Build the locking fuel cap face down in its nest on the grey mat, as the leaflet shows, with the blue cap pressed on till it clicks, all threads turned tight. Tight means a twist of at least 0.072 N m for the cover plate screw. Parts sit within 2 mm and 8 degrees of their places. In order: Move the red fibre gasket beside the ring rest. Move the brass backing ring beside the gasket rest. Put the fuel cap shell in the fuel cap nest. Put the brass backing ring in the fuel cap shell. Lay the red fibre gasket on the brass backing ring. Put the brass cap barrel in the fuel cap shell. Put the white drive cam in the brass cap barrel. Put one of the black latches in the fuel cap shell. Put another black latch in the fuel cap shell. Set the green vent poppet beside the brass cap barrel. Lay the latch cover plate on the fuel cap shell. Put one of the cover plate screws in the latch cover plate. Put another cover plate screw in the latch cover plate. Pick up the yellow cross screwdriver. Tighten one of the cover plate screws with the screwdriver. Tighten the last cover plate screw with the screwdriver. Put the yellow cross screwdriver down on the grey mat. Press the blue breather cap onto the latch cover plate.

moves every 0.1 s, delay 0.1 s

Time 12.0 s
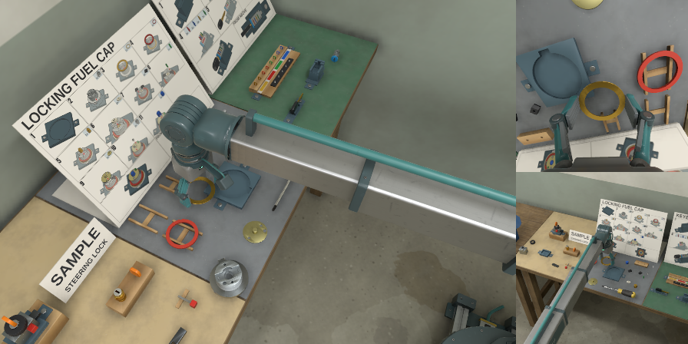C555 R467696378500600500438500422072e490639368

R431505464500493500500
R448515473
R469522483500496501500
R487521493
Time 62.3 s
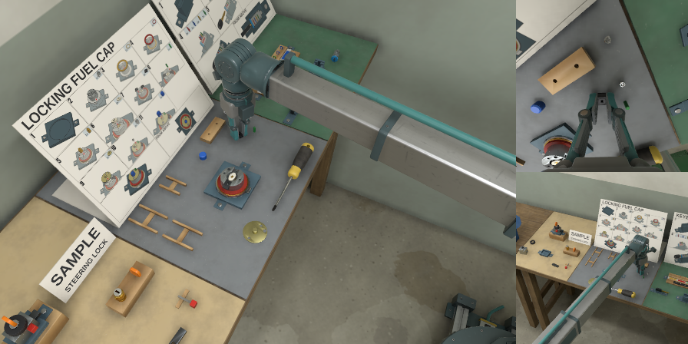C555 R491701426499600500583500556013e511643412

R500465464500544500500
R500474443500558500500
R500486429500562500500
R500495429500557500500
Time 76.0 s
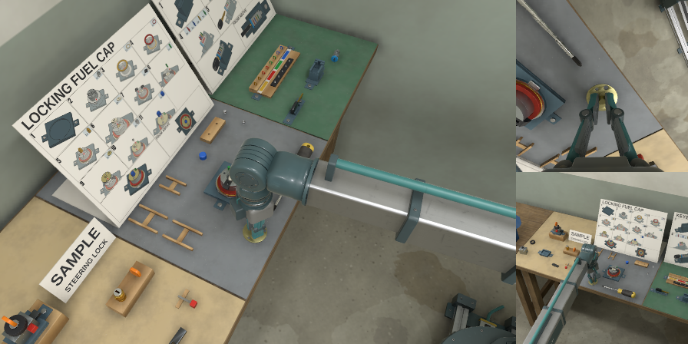C555 R502701358501600499545499411011e525643349

R498464505500458500500
R495458512500441500500
R488464526500429500500
R482475541500423500500
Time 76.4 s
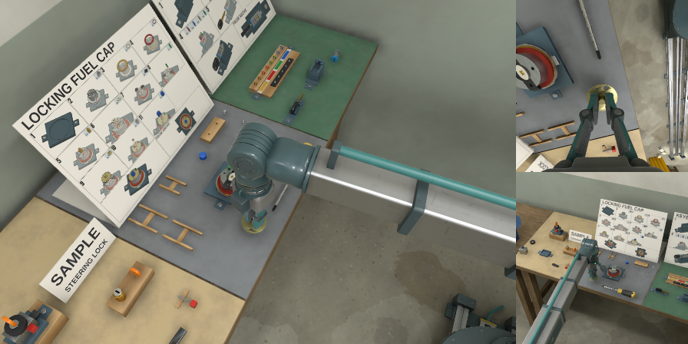C555 R501690360501600500579499439011e524636350

R476486554500421500500
R474494561500421500500
R475497557500429500500
R479499550501439500500
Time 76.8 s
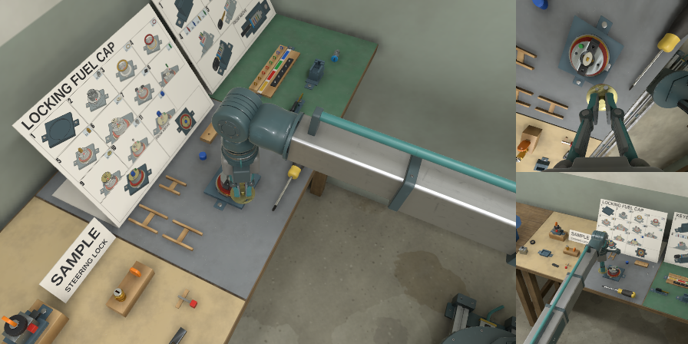C555 R494685375501600500598499518011e517630363

R484500536501455500500
R490500524501470500500
R494500514500482500500
R497500507500490500500
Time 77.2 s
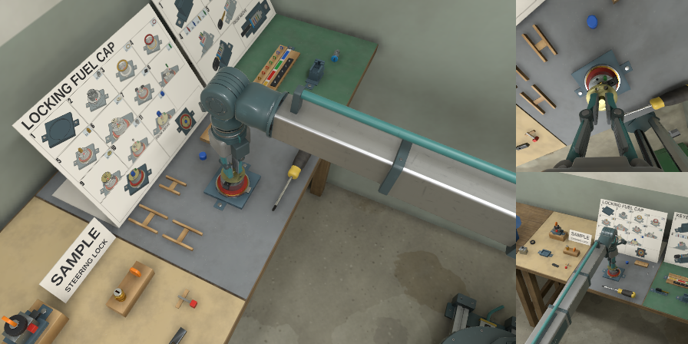C555 R489685387501600501579499562011e511630375

R498500504
hold
hold
hold
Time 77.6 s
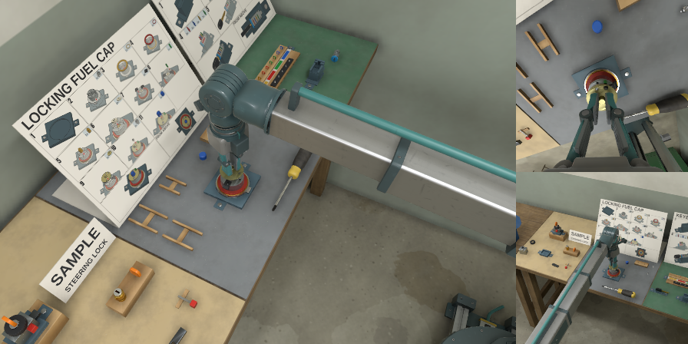C555 R488685388501600501575499566011e510630376

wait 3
R500506500
R500512500
R500517500
R500517500
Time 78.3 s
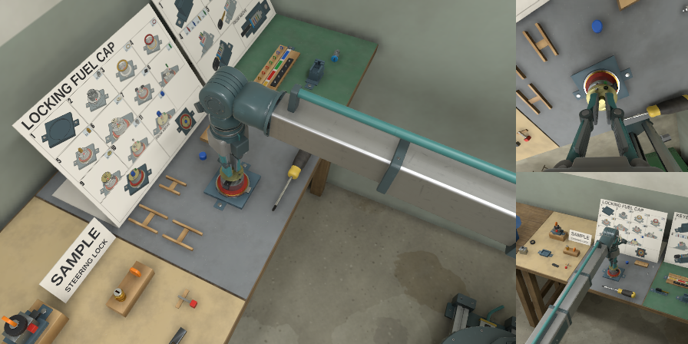C555 R488687388501600501575499566011e510631376

R500512500
hold
R500503500
hold
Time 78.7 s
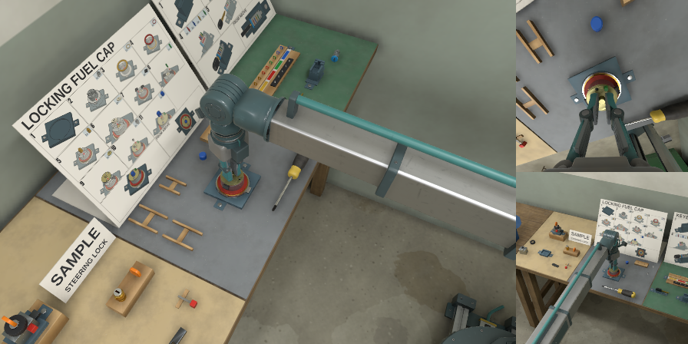C555 R488691388501600501575499566011e510635376

hold
hold
R500500500500500500510
R500500500500500500506
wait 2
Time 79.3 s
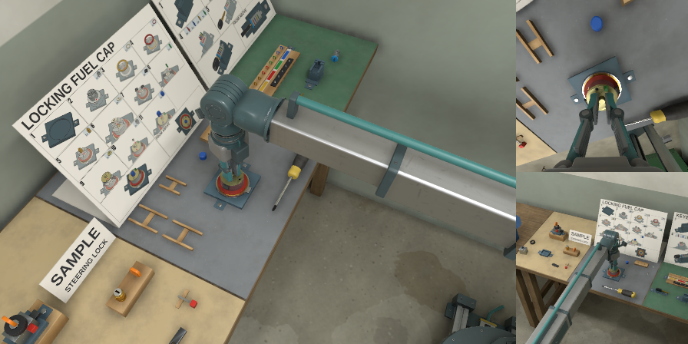C555 R488691388501600501575499566012e510635376

hold
hold
hold
hold
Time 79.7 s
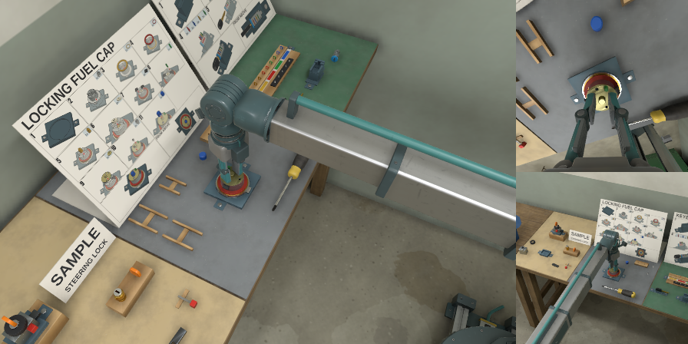C555 R488691388501600501575499566020e510635376

hold
hold
R500488502500501500500
R499477507500504500500
R497475528500508500500
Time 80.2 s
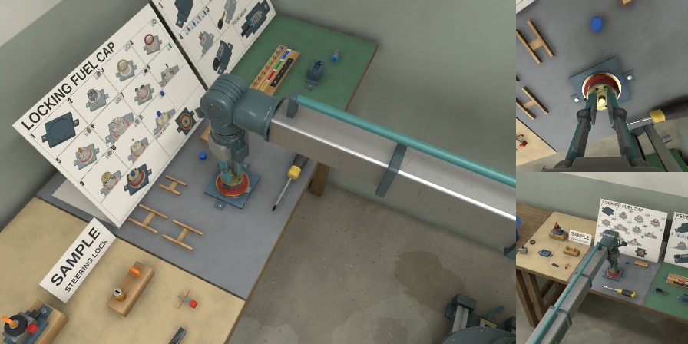C555 R488690388501600501575499566017e510635376

R494481551499513500500
R491491572499516500500
R489497581499517501500
R489499585500517501500
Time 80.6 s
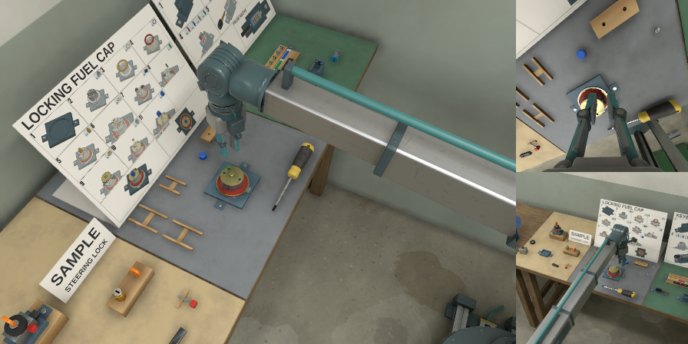C555 R486684404501600500583499556017e508629388

R490500586500518501500
R490504586500519500500
R490510582500519500500
R492521566500518500500
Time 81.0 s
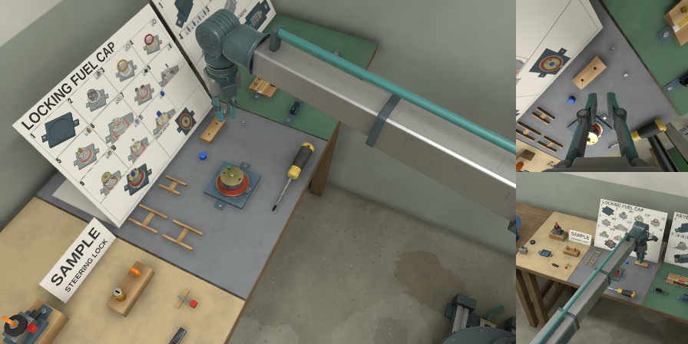C555 R483685430500600500592500538017e503629413

R495531547501515500500
R497531526501511500500
R499525513501508500500
R500516505
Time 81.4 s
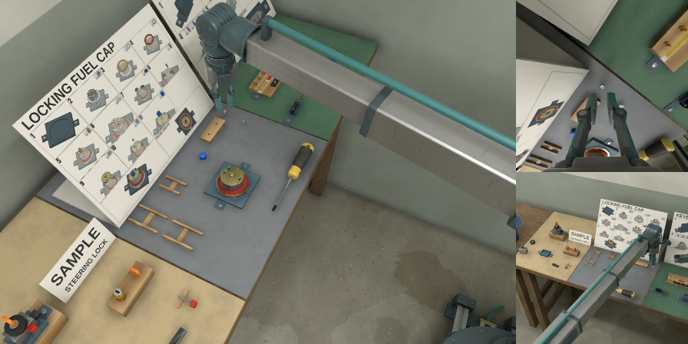C555 R481693445500600500597500523017e500635429

R500509502
hold
hold
hold
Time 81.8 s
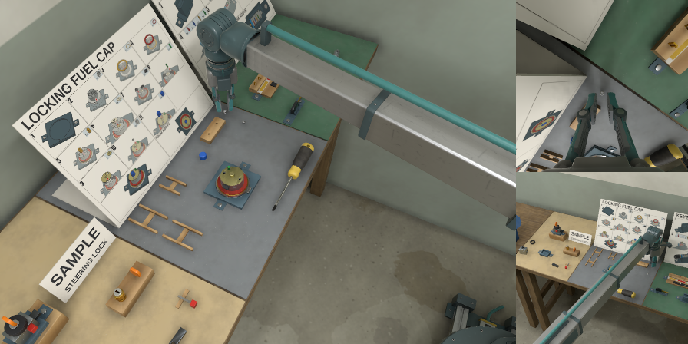C555 R481696445500600500598500521017e500639430

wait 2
R500509500
R500516500
R500516500500500499500
R500511500
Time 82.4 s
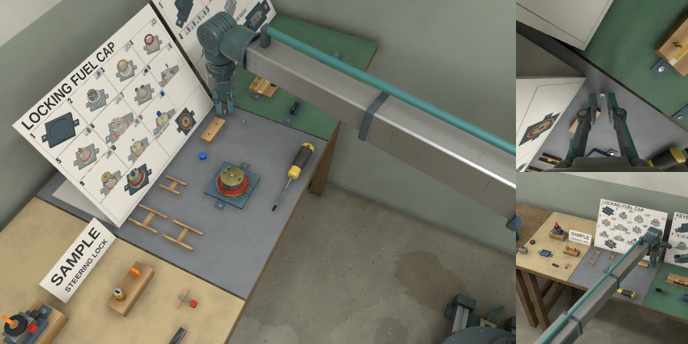C555 R481699445500600500598500521017e500641430

hold
hold
R500500500500500500483
hold
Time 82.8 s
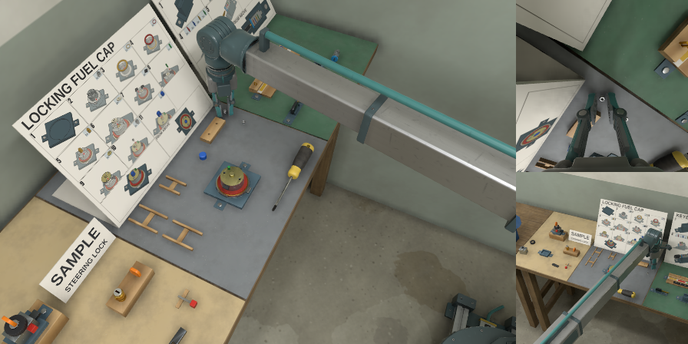C555 R481701445501600500598499521017e500643430

hold
hold
hold
hold
